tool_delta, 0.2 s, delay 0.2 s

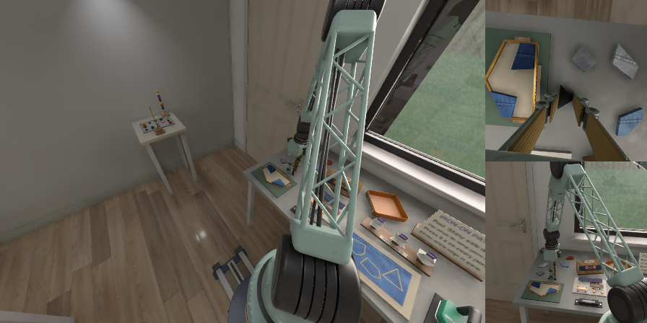R 336 781 756, 0 100 0, 84 0 55, 38. Base. Camera 808, 0 68 73, 100 0 0

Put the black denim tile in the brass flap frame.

R500500500500500500499 B500500500
